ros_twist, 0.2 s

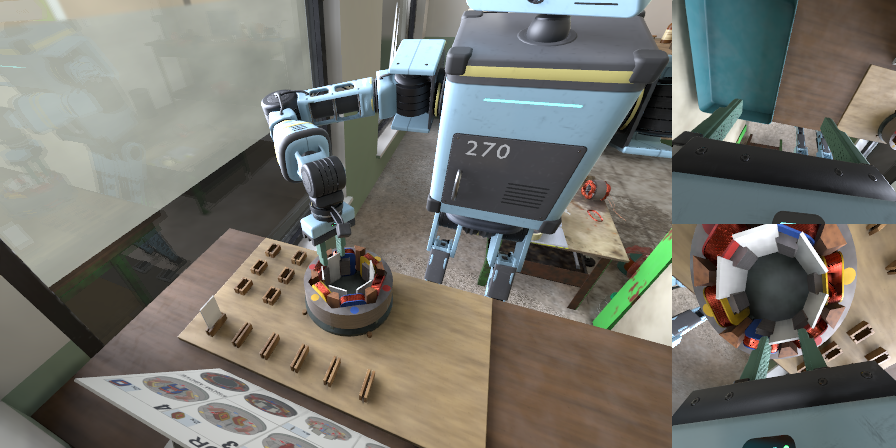R 373 -335 963, 1 3 -100, 87 -50 -1, 39. L 530 371 1228, 0 0 -100, 0 -100 0, 110. Base. Camera 840 -101 1474, -71 -33 -63, -39 92 -5

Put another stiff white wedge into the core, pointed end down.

right_twist: {linear: {x: 0.000, y: 0.000, z: 0.000}, angular: {x: 0.00, y: 0.00, z: 0.00}}
right_gripper: {position: 0.054}
left_twist: {linear: {x: 0.000, y: 0.000, z: 0.000}, angular: {x: 0.00, y: 0.00, z: 0.00}}
left_gripper: {position: 0.110}
cmd_vel: {linear: {x: 0.000, y: 0.000}, angular: {z: 0.00}}
